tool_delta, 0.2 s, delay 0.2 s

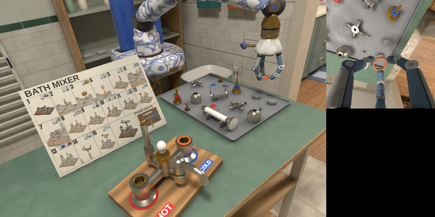R 357 373 776, 1 100 -1, 91 0 42, 35, tips 0 -24 147, 22 13 147, -23 13 147. Base. Camera 498, -7 52 85, 99 13 0

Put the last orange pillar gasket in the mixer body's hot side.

R500500500500500500499t500501500i500499500m500500500 B500491500
